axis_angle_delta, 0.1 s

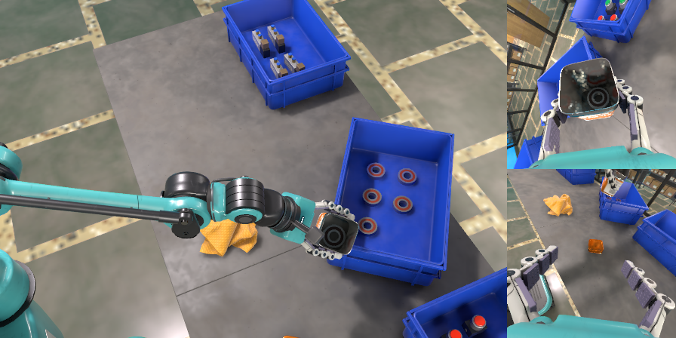R 494 -315 1076, 52 67 -53, 78 -63 -2, 116. L 783 -49 1101, 70 -15 -70, -61 -65 -46, 68. Camera 499 -466 2035, 15 55 -82, 94 -34 -5

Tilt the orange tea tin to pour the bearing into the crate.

right position: 0.0 0.0 0.0; rotation: -0.45 -0.82 0.36 0.1
left position: 3.3 2.0 0.4; rotation: 0.93 -0.15 -0.34 10.3; gripper: 6.0
